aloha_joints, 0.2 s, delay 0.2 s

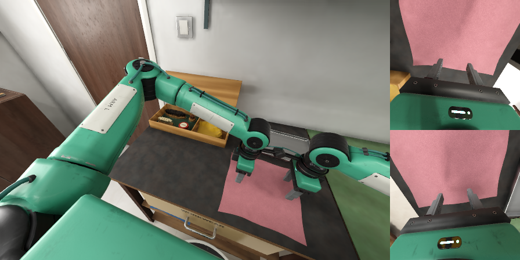R joints 77 53 -79 127 84 -95 -16, 452 -210 52, 0 0 -100, 100 -1 0, 60. L joints 103 12 -106 110 97 -74 3, 451 -39 53, 0 0 -100, -100 2 0, 60. Torso joints 504. Camera 133 28 522, 70 26 -67, 35 -94 0
[1.791, 0.218, -1.849, 1.917, 1.701, -1.286, 0.056, 0.55, 1.347, 0.922, -1.380, 2.214, 1.469, -1.658, -0.283, 0.55, 0.504]

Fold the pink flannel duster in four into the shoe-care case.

[1.745, 0.196, -1.905, 1.917, 1.635, -1.234, 0.087, 0.55, 1.281, 0.956, -1.418, 2.221, 1.386, -1.600, -0.308, 0.55, 0.504]
